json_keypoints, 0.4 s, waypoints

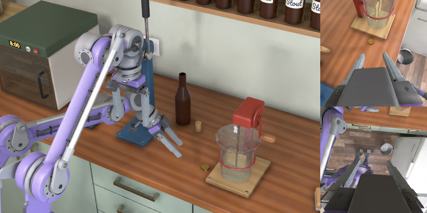R 362 -200 407, 0 0 -100, 0 -100 0, 80. L 624 -187 96, 24 -55 -80, -89 -46 4, 55. Camera -552 -908 1264, 67 45 -58, 53 -84 -4
{"right": {"points": [361.9, -200.4, 527.2, 362.0, -150.5, 407.2, 362.0, -250.5, 407.2]}, "left": {"points": [595.0, -121.3, 192.1, 590.6, -204.0, 97.5, 657.3, -169.9, 94.3]}}

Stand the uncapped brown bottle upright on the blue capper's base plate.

{"right": {"points": [361.8, -200.5, 527.2, 361.9, -150.5, 407.2, 361.9, -250.5, 407.2]}, "left": {"points": [635.6, -171.8, 129.6, 627.3, -257.8, 38.3, 697.6, -231.9, 38.2]}}
